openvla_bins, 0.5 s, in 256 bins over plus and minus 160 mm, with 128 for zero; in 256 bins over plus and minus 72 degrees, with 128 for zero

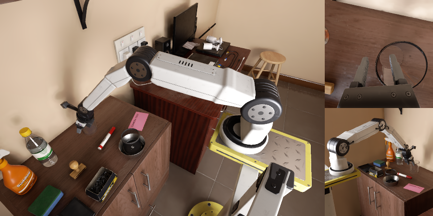R -384 90 820, -46 53 71, 22 -71 67, 42. Camera 701, 0 -72 -69

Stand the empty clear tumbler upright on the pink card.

128 128 128 128 128 128 0
